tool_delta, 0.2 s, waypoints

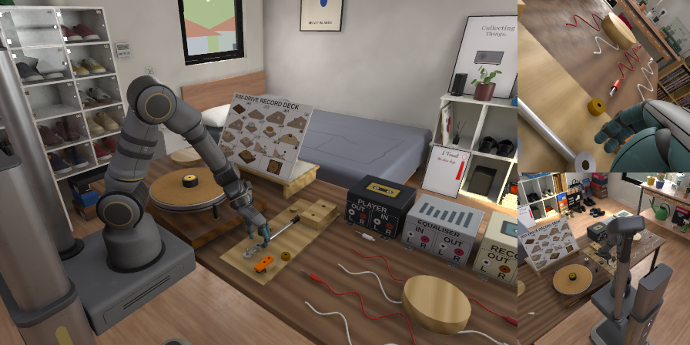R -14 592 746, 0 100 0, 74 0 -67, 38, tips 13 14 104, 18 64 106, 3 65 105. Base. Camera 1417, -1 44 90, 100 2 0

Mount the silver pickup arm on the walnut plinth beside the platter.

R500500516500500500493t500503500i500497499m500499500 B500500500
